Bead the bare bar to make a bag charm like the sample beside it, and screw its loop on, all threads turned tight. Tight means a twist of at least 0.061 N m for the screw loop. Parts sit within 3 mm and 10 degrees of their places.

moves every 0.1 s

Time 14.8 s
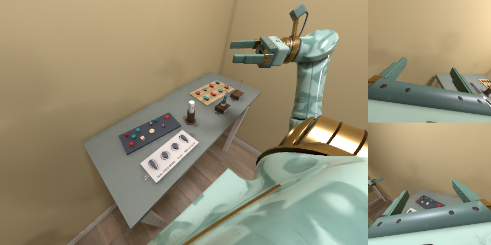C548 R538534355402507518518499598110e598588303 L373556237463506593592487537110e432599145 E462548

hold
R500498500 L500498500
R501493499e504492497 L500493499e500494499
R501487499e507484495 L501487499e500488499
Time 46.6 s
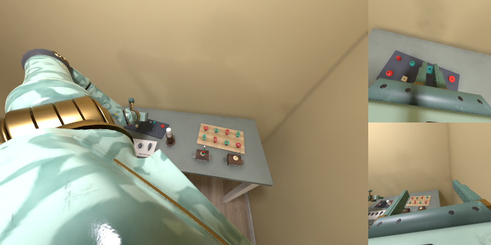C550 R609561243507507599600499493110e566600146 L441643388511568573599500485015e407541333 E545550

L551477489500499500500
L551478489
L551480488
L552484488
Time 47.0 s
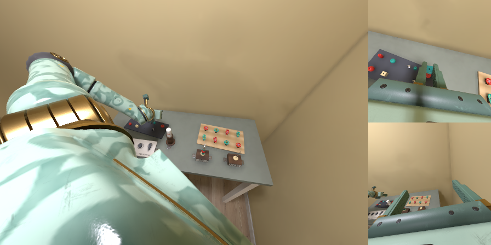C550 R609561243507507599600499493110e566600146 L463634383510568573599501486015e408543333 E545550

L553488487
L554493486
L554497484
L553499482501499499500
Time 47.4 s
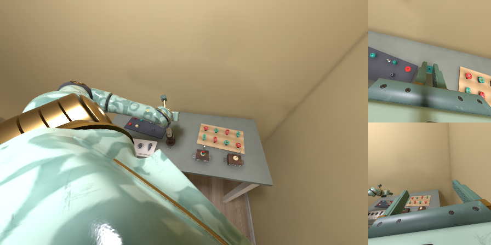C550 R609561243507507599600499493110e566600146 L486632376510568572599500486015e412564332 E545550

L553499481
L552499479
L551500477500500500500
L550500475
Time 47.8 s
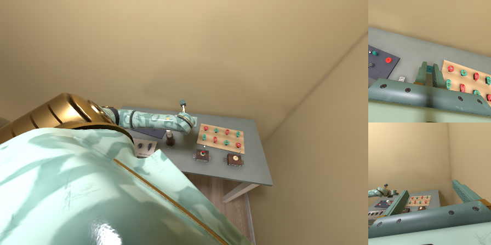C550 R609561243507507599600499493110e566600146 L511632365509568573599500487015e433592326 E545550

L550500473
L549500471
L548500470500499500500
L547499469
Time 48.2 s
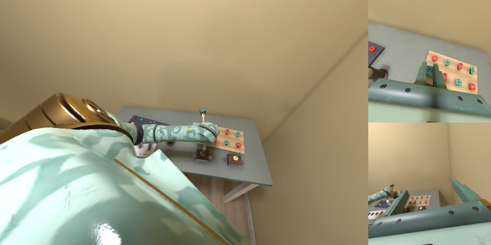C550 R609561243507507599600499493110e566600146 L530631354509568573599500488015e450602320 E545550

L547499469
L547500468e548510480
L546500468
L546501469500500499500
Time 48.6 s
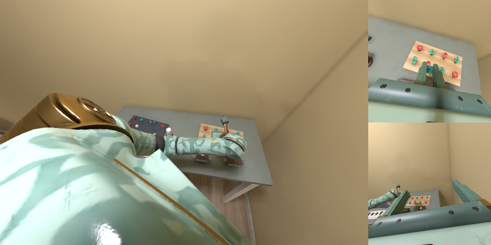C550 R609561243507507599600499493110e566600146 L550632341508568573599501488015e472607310 E545550

L546503469
L545506471
L541508475
L530507482500500500500
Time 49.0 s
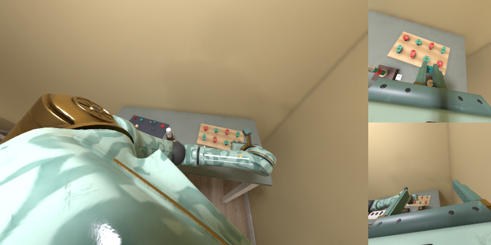C550 R609561243507507599600499493110e566600146 L568634329508568573599500488015e491606301 E545550

L519506489
L509503496
hold
hold
